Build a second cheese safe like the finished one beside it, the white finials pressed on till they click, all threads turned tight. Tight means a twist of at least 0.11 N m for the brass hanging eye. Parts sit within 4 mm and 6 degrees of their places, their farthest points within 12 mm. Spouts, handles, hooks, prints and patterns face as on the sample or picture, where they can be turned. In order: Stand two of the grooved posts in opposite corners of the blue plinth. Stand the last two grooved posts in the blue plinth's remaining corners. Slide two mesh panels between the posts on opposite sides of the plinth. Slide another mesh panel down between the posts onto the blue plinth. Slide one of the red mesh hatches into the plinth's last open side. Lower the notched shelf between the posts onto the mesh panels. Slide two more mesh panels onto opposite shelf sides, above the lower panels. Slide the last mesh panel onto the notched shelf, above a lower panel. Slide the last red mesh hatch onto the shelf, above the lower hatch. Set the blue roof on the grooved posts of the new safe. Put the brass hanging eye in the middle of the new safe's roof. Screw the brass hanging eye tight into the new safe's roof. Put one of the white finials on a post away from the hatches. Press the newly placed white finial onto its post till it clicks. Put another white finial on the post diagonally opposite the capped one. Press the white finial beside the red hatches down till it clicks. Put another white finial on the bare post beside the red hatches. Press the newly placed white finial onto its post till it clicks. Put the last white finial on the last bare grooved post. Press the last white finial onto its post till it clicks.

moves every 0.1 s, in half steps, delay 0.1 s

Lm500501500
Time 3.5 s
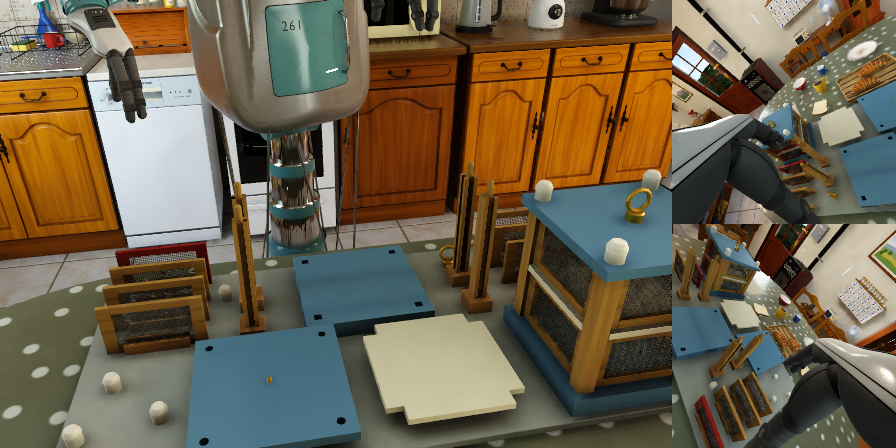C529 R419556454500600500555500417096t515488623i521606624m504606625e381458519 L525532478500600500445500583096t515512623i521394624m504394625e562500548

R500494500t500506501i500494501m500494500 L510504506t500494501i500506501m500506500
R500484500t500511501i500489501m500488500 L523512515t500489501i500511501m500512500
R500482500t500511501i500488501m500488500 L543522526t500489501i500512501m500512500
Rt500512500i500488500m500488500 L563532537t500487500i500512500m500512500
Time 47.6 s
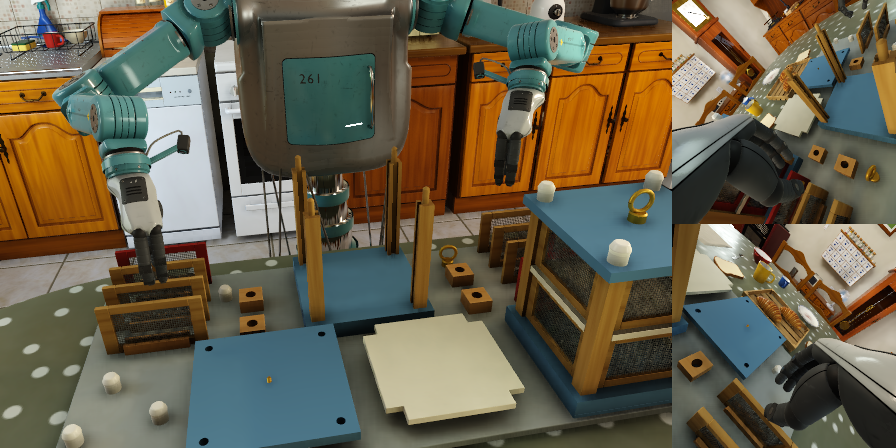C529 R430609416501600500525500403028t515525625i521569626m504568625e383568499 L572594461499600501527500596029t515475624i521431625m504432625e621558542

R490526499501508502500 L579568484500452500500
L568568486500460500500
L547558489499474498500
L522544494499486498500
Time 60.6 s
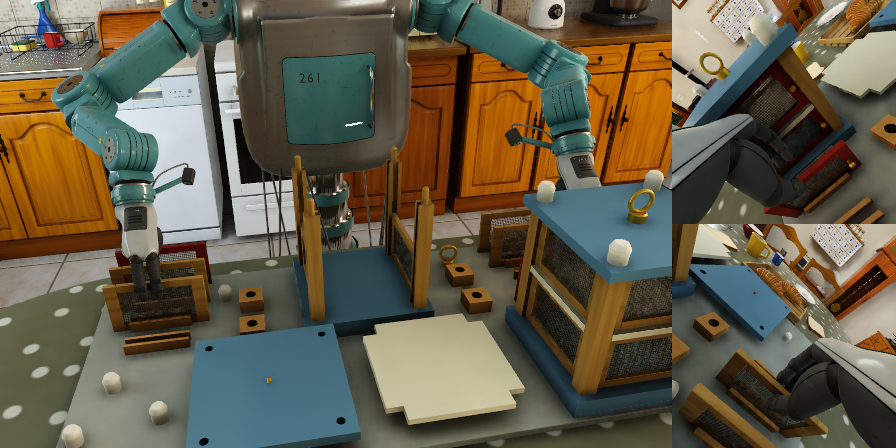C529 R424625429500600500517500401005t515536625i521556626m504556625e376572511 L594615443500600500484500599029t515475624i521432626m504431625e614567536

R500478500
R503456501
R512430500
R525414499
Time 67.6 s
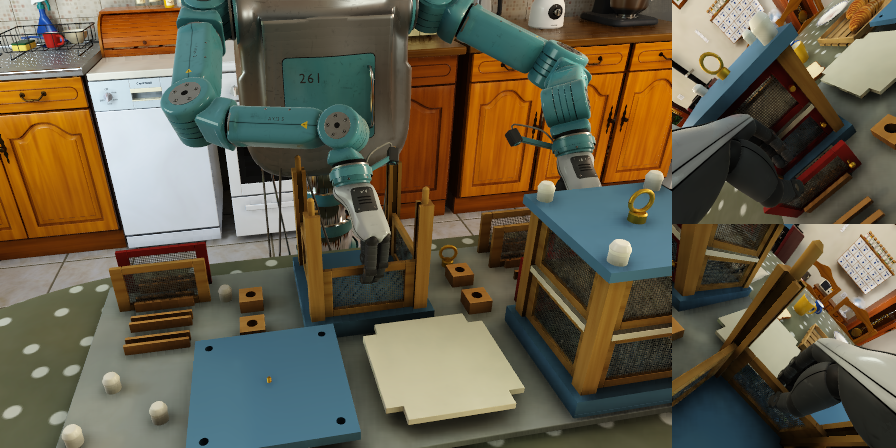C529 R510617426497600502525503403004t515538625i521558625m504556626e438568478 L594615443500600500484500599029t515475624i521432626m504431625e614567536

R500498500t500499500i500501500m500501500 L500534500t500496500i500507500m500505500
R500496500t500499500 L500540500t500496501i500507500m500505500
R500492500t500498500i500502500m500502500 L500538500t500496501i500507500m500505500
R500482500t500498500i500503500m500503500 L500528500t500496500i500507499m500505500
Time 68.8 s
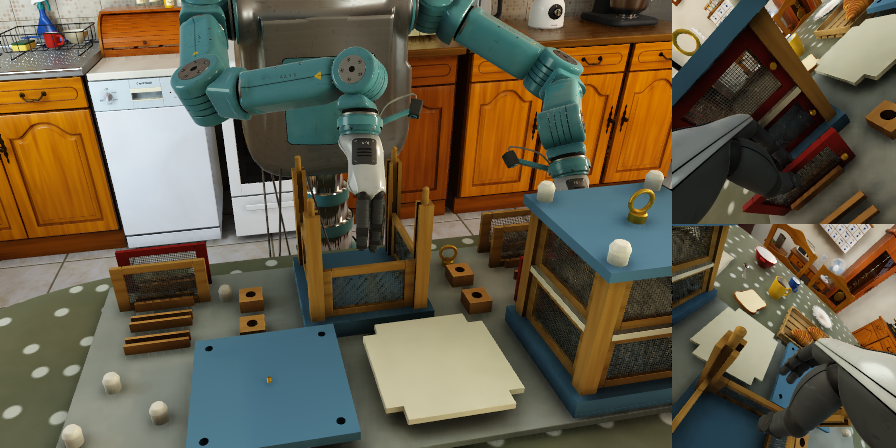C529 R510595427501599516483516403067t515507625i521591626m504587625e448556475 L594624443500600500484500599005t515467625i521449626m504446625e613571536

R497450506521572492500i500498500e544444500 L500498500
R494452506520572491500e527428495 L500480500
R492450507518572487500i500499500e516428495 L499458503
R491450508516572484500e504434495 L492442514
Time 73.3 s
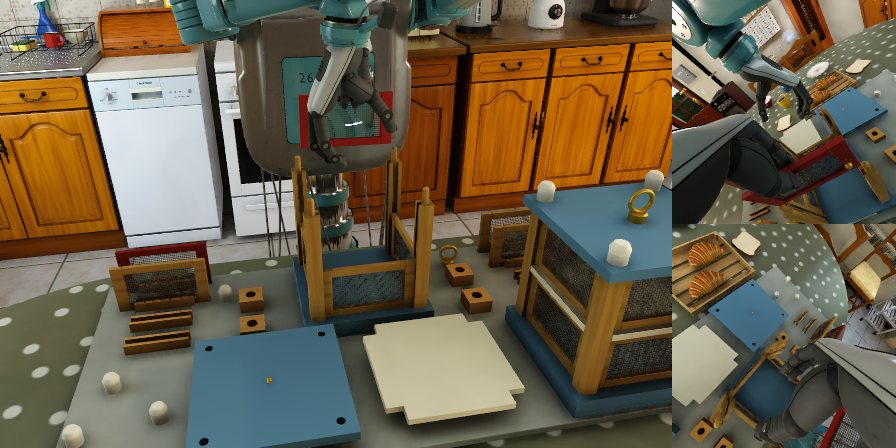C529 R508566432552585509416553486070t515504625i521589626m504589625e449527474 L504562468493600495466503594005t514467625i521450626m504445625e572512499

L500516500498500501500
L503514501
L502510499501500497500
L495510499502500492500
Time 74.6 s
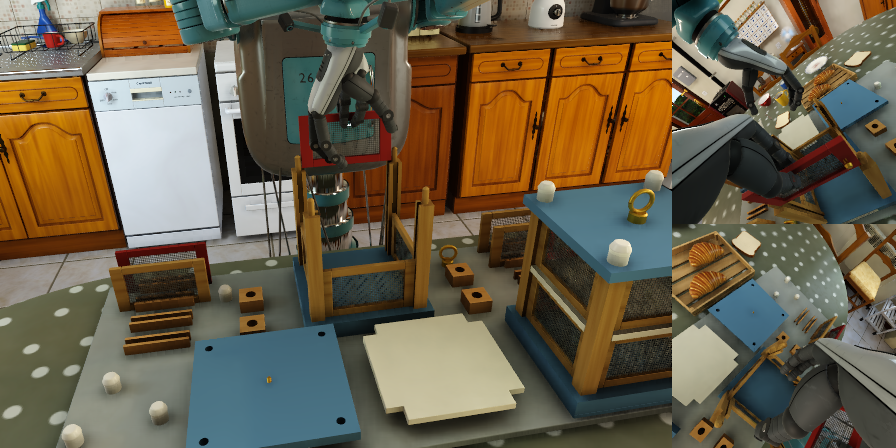C529 R509566432552585509416553486070t515504625i521589626m504589625e449527474 L503570468498600495466504594005t514467625i521450626m504445625e568516497

L500508500e498496501
L500512500
L500516500
L500512500
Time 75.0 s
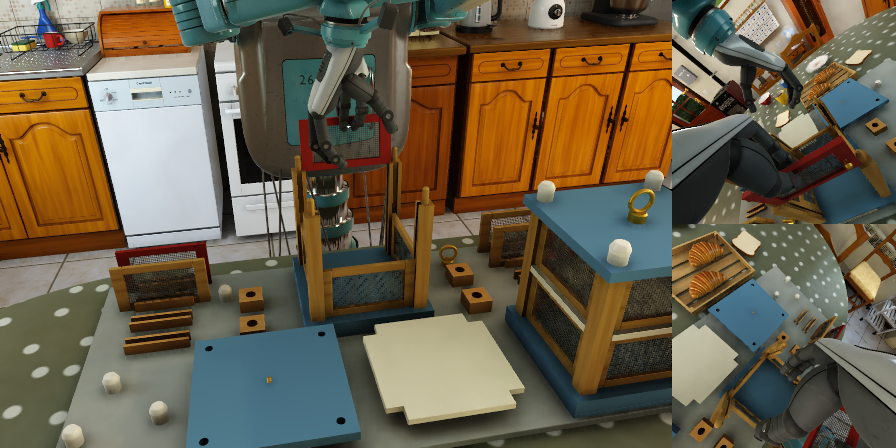C529 R509566432552585509416553486070t515504625i521589626m504589625e449527474 L503572468498600495465504594005t514467625i521450626m504445625e568516497

hold
hold
hold
L500518500
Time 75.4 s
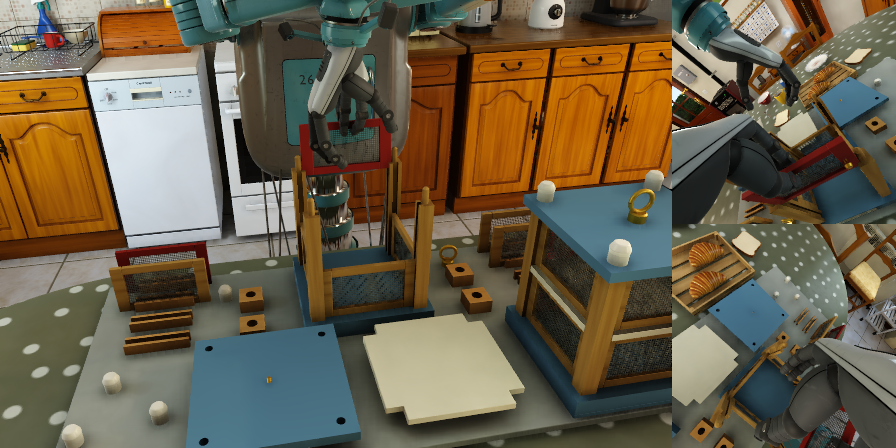C529 R509566432552585509416553486070t515504625i521589626m504589625e449527474 L503573468498600495465504594005t514467625i521450626m504445625e568516497

L500540500
L500560500502500499500
L498574501503498498500
L497584502
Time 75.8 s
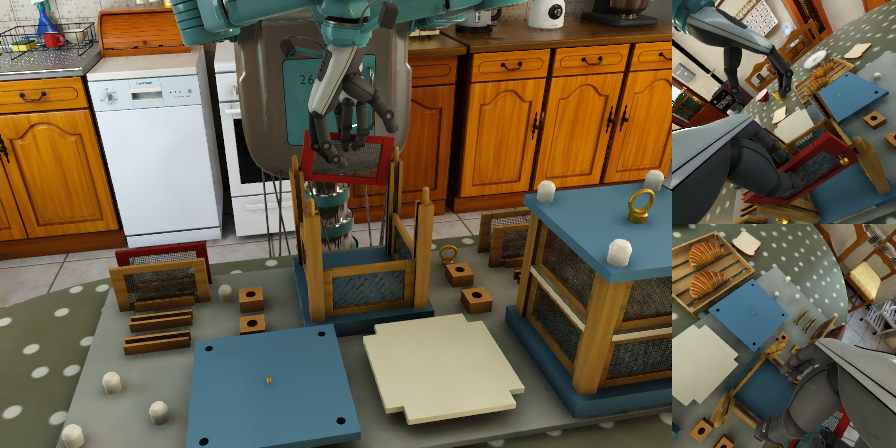C529 R509566432552585509416553486070t515504625i521589626m504589625e449527474 L503584468499600496464503593005t514467625i521449626m504445625e567523495

L498592504e489548490
L501596502500502500500e489548493
L501596502e487552494
L501592502e488554495
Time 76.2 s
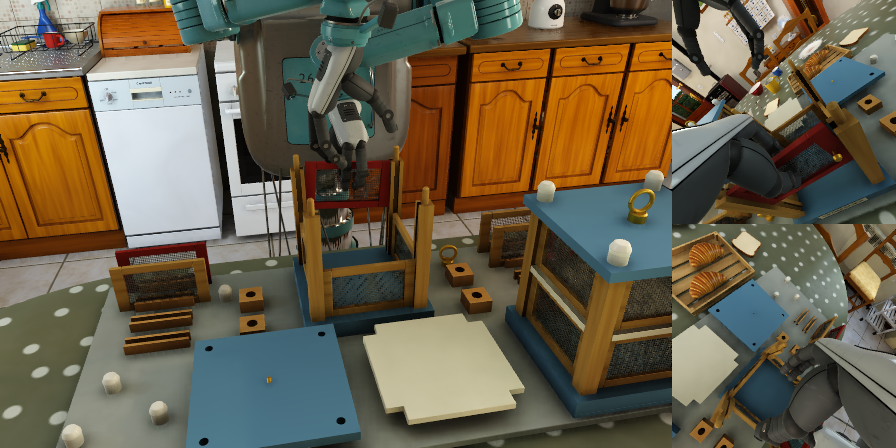C529 R509566432552585509416553486070t515504625i521589626m504589625e449527474 L503600468499600497465503594005t515467625i521449626m504445625e565530493

L501584502e489552497
L499564503e490540499
L499544503e493526500
L499522503
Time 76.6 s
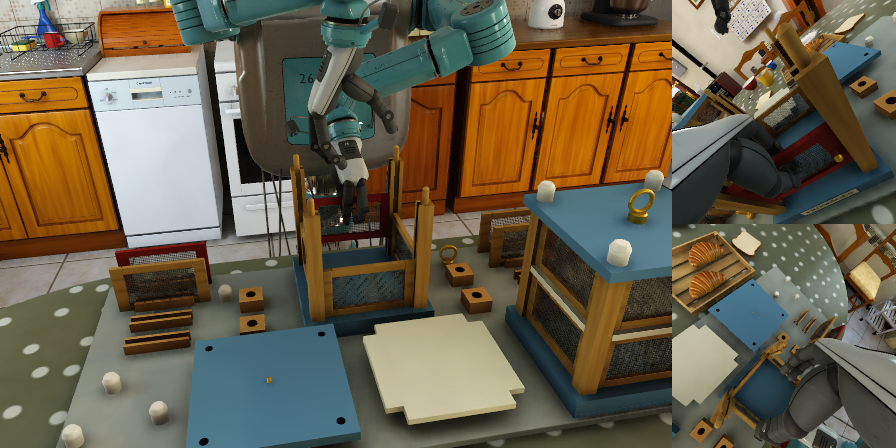C529 R509566432552585509416553486070t515504625i521589626m504589625e449527474 L503617467499600496465503594005t515467625i521449626m504445625e562541493

hold
hold
hold
L500516504t502490497i499503499m500503499
L500530504t502489497i499504499
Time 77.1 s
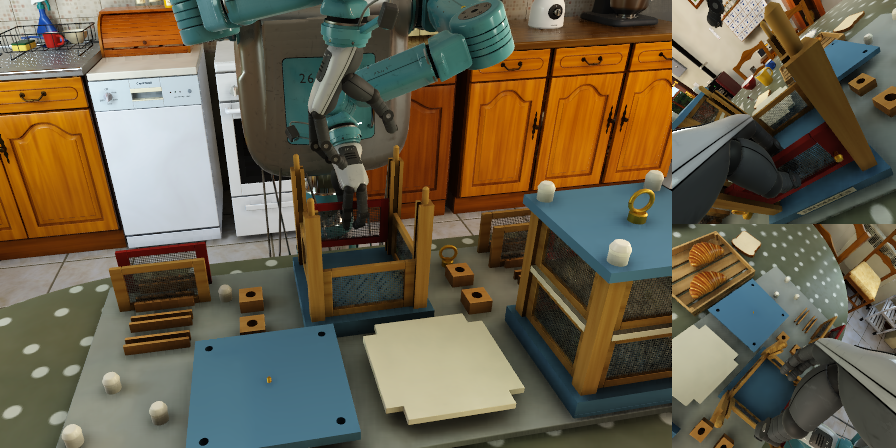C529 R509566432552585509416553486070t515504625i521589626m504589625e449527474 L503618467499600496465503594005t515467625i521449626m504445625e562542493

L499538503
L499536503m501504498
L500524504i500506498
hold
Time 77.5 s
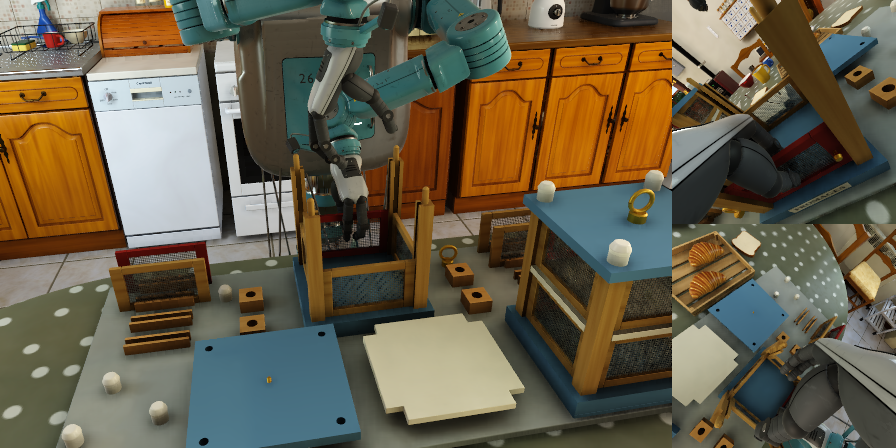C529 R509566432552585509416553486070t515504625i521589626m504589625e449527474 L503624467499600496465503594005t515465625i521448626m504444625e561546493

L502506503
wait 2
L501504502
L502504499
L502502496
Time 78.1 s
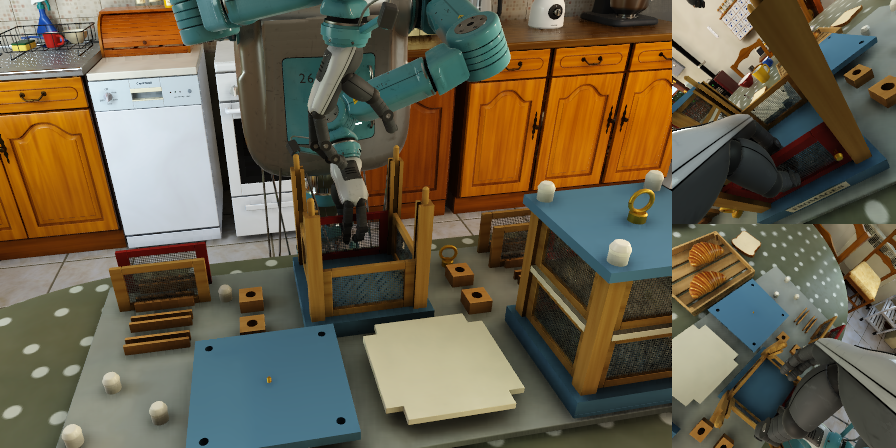C529 R509566432552585509416553486070t515504625i521589626m504589625e449527474 L503624467499600496465503594004t515465625i522448626m505444625e561547493

L502500496
hold
hold
L502486499
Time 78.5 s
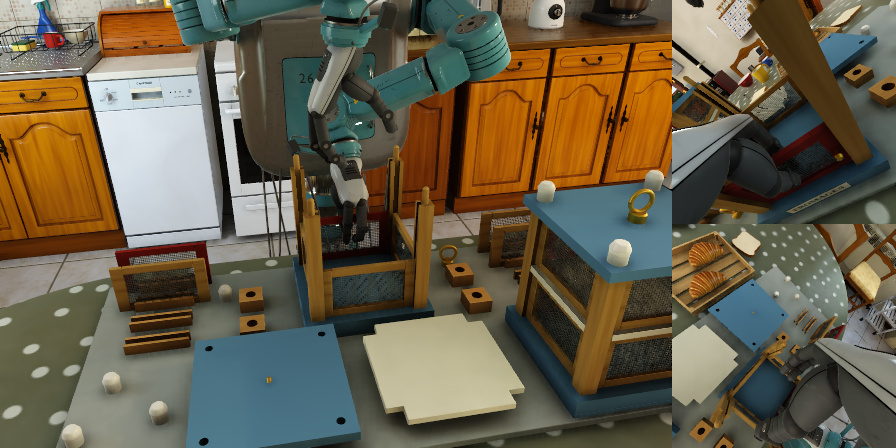C529 R509566432552585509416553486070t515504625i521589626m504589625e449527474 L503624467499600497465503594005t515466625i522448626m505445625e562547493

L501468502
L499448503e503464498
L500438500e506454499
L500432500
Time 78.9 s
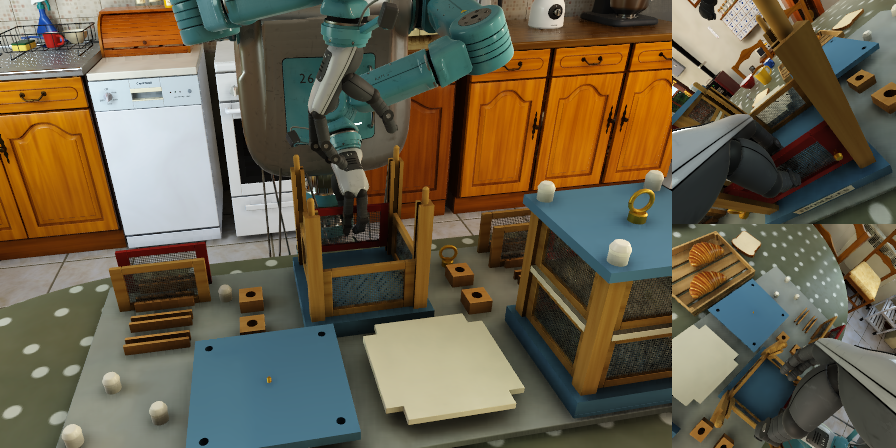C529 R509566432552585509416553486070t515504625i521589626m504589625e449527474 L504616467499600496465503594005t515465625i522448626m505444625e563540493

L500434500t503490497m500505498
L499444498
L499460498
L500478500
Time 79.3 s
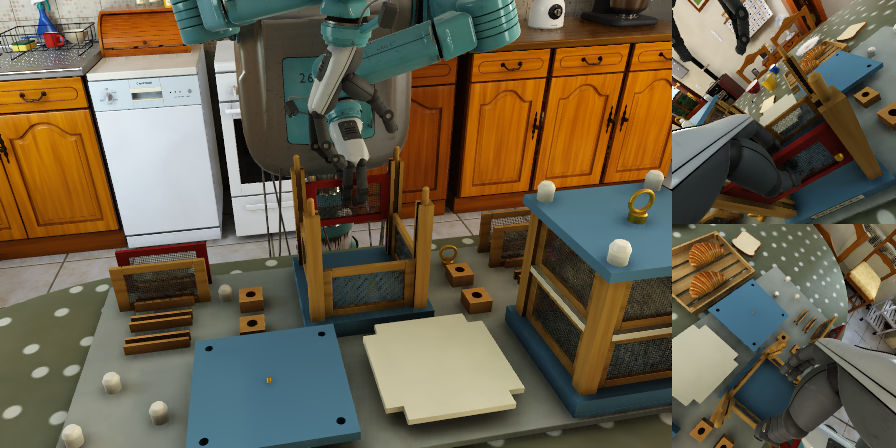C529 R509566432552585509416553486070t515504625i521589626m504589625e449527474 L503604467499600497465503594005t516466625i522448626m504445625e565534493

hold
hold
hold
L499500498500508500500
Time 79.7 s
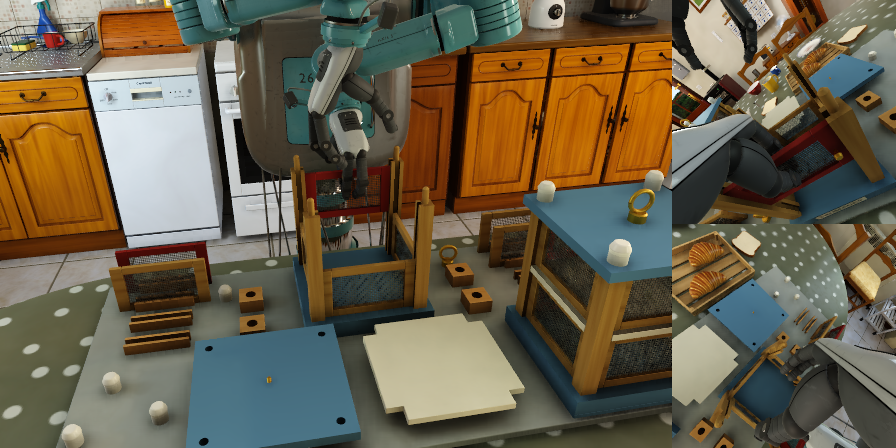C529 R509566432552585509416553486070t515504625i521589626m504589625e449527474 L504602467499600497465503594005t516466625i522448626m504445625e565533493

L501500497500518500500
L502500499500518500500
L502502499500512500500e508492502
L500516500500504500500
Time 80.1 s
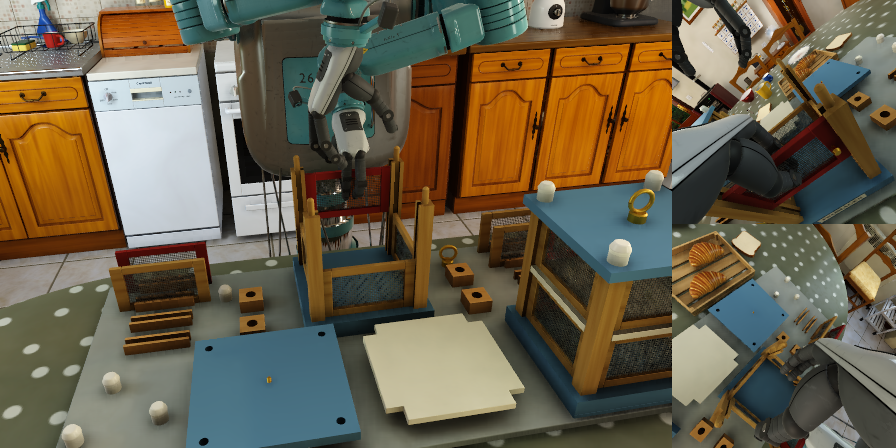C529 R509566432552585509416553486070t515504625i521589626m504589625e449527474 L504602467499600497476503597004t516466625i522448626m504446625e568532494

L500534500500498500500
L498554501500496500500
L499568503500496500500
L499570503500494500500e485542497
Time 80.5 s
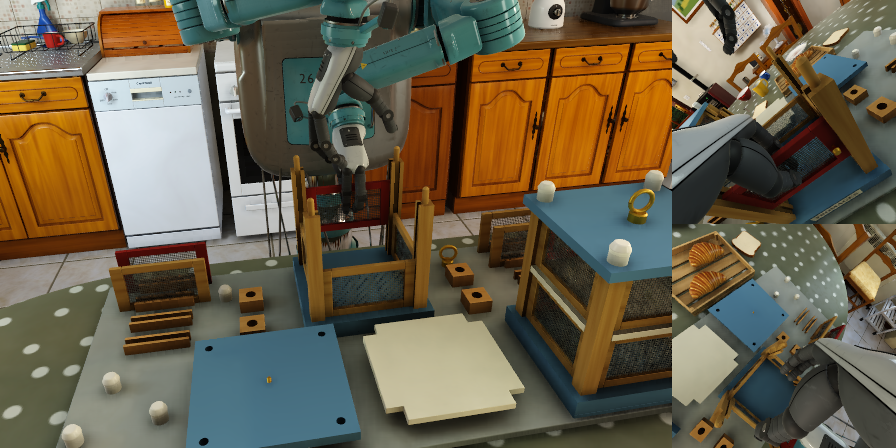C529 R509566432552585509416553486070t515504625i521589626m504589625e449527474 L503613467499600497474503596004t516466625i522448626m504446625e566539493

L501566502500494500500e483538498
L501552502e488532500
L501536502e494522501
hold
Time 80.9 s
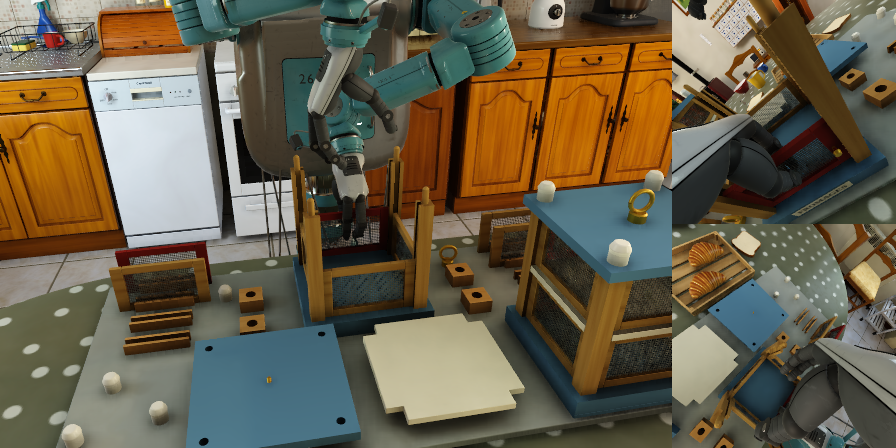C529 R508566432552585509416553486070t515504625i521589626m504589625e449527474 L503623467499600497471503596004t516465625i522448626m504445625e563545493

L501506502
L501502502
hold
Lt500493498i499505498m500503498
Lt500498500i500502500m500501500
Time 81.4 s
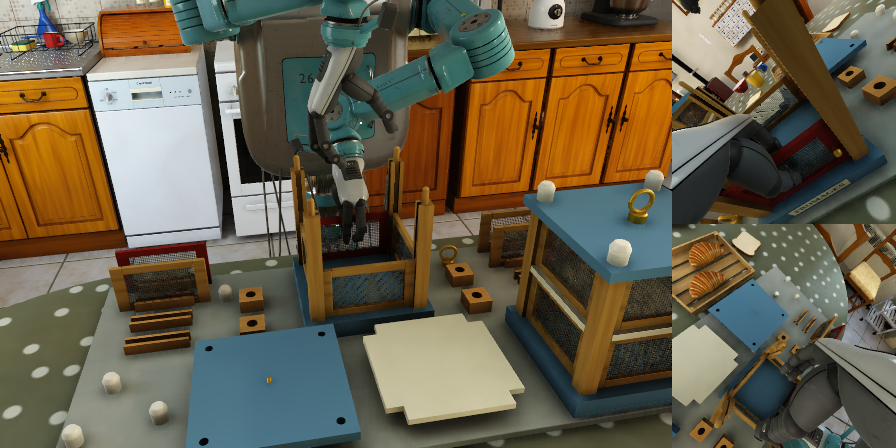C529 R509566432552585509416553486070t515504625i521589626m504589625e449527474 L503624467499600497471503596004t516465625i522447626m504445625e563546493

Lt500501500i500499500m500499500
Lt500501500i500499500m500499500
L500500500t500502500i500498500m500498500
Lt500503500i500498500m500498500
Lt500505500i500493500m500494500
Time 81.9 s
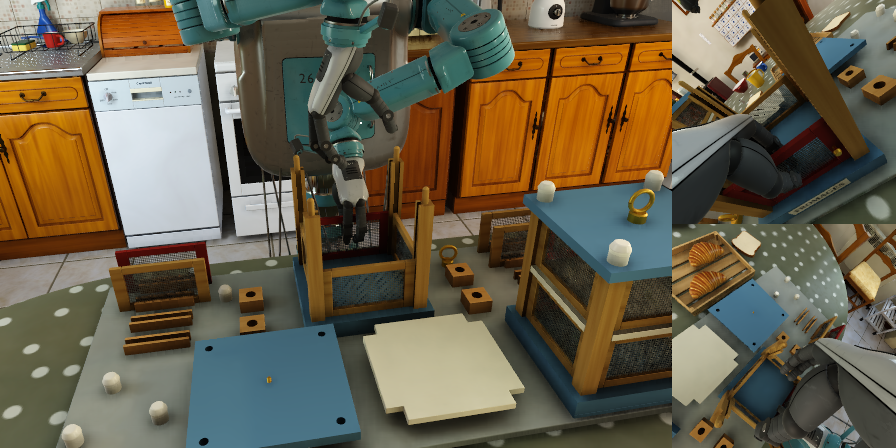C529 R509566432552585509416553486070t515504625i521589626m504589625e449527474 L504624467499600497471503596009t516467625i522445626m504443625e563546493

Lt500509499i499486499m500489500
Lt499513499i499482499m500485500
Lt499517499i499481499m500482500
Lt499518500i500482500m500482500
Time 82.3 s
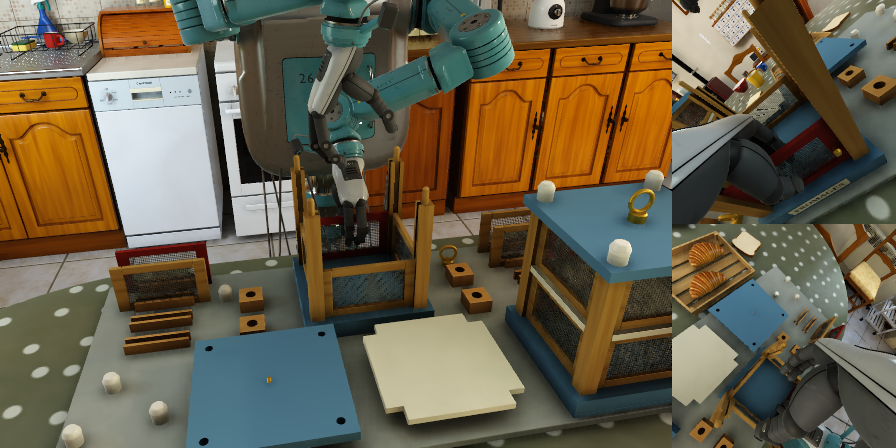C529 R509566432552585509416553486070t515504625i521589626m504589625e449527474 L503624467499600497471503596032t515477624i521430626m504430625e563546493

Lt500518500i500483500m500482500
Lt500511500m500489500
Lt500505500
hold
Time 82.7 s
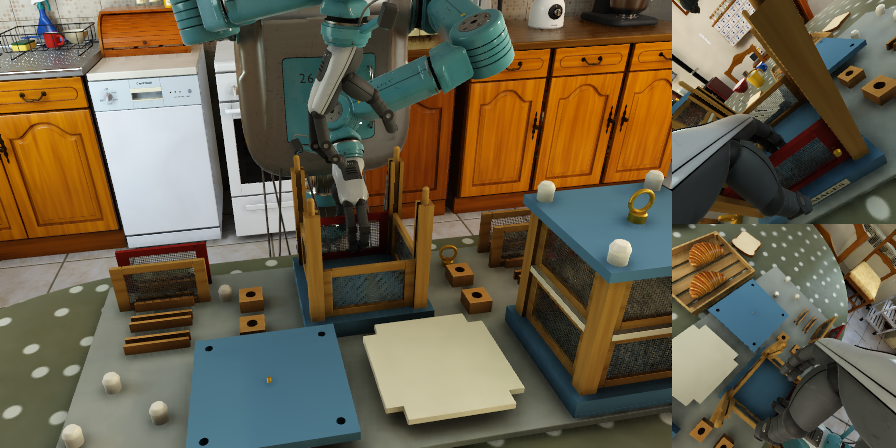C529 R509566432552585509416553486070t515504625i521589626m504589625e449527474 L503624467499600497471503596068t515495624i521413626m504412625e563546493

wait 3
L500498500
L500496500
L500490500
L500470500
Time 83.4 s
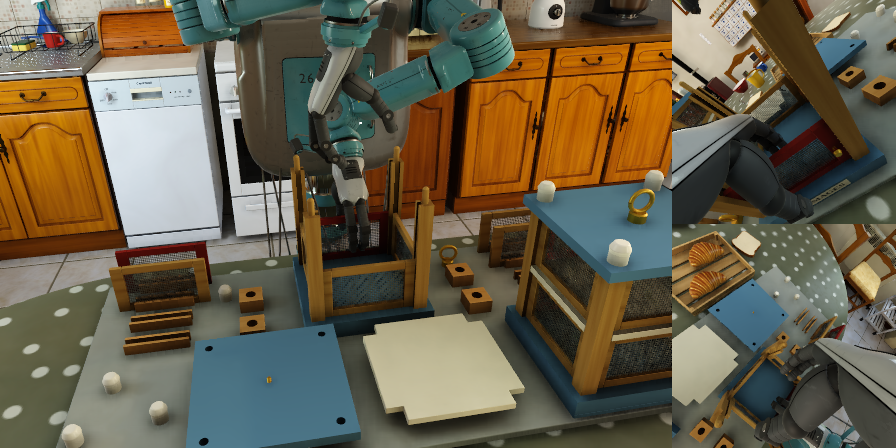C529 R509566432552585509416553486070t515504625i521589626m504589625e449527474 L503624467499600497471503596071t515496624i521411626m504411625e563546493

L500448500
L500428500
L504416500500498500500e513444502
L519418501505486501500e519446505
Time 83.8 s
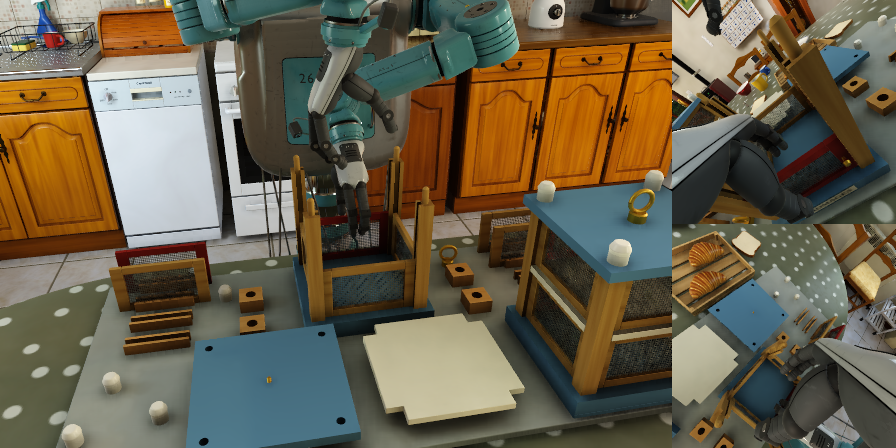C529 R509566432552585509416553486070t515504625i521589626m504589625e449527474 L504612467499600497471503596071t515496624i521411626m504411625e566537493

L537424499509470504500e526456508
L557426490515454505500
L570426482518440508500
L576432472519432512500
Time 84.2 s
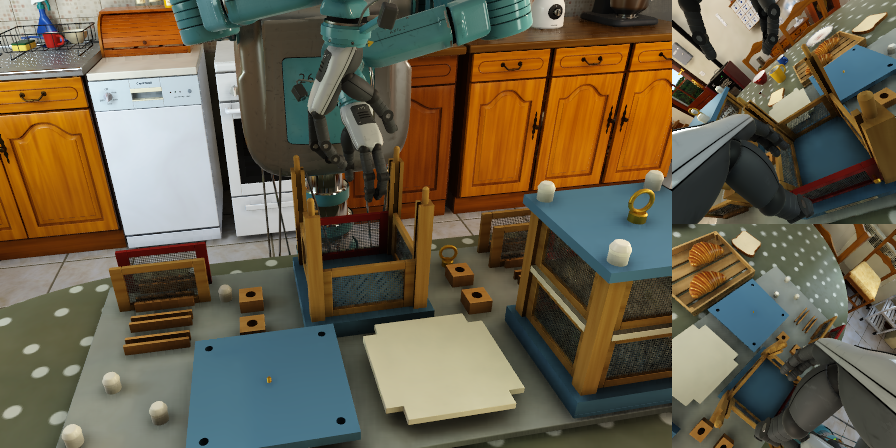C529 R509567432552585509416553486070t515504625i521589626m504589625e449527474 L511597467496600502453496588071t515496624i521411626m504411625e571530495

L577442466516430516500
L576452460515430517500e536472518
L575458454513432518500e526464517
L573460446511432519500e521480513
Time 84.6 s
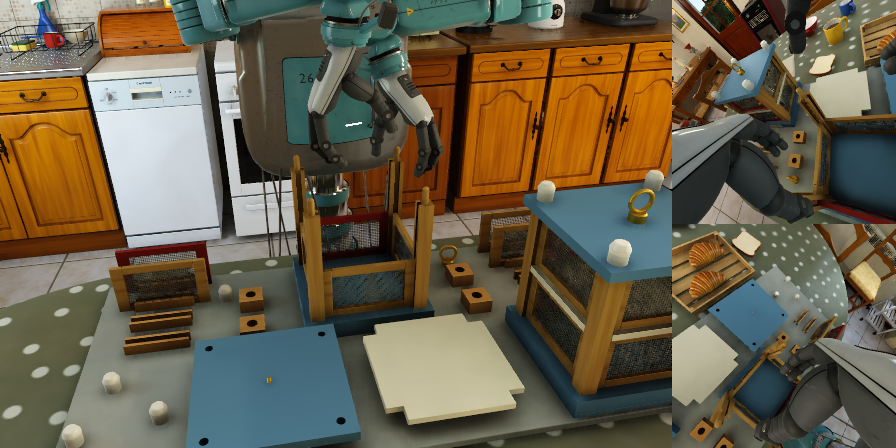C529 R509566432552585509416553486070t515504625i521589626m504589625e449527474 L527584460482598510417479552071t515496624i521411626m504411625e580525499

L569460441507432519500e517494509
L563456433504434519500e501494502
L552452430501442518500
L531456442501458513500
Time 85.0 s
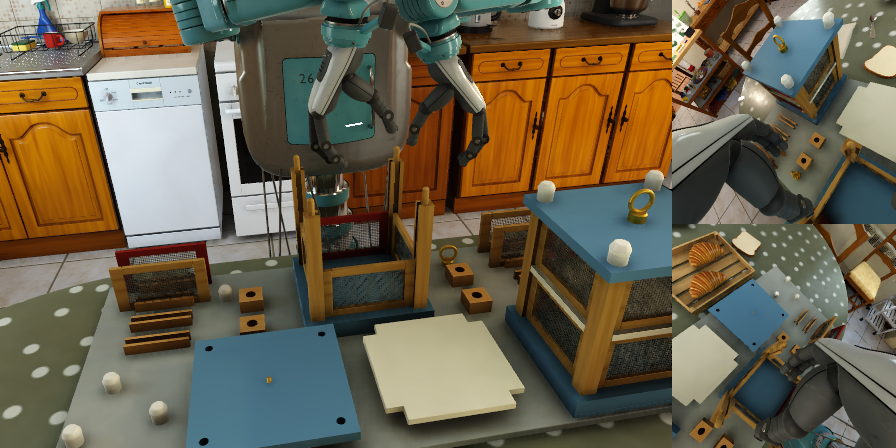C529 R509566432552585509416553486070t515504625i521589626m504589625e449527474 L542573445462593500407462500071t515496624i521411626m504411625e583522500

L513466460500476507500
L503482477498490501500
L500494493
hold
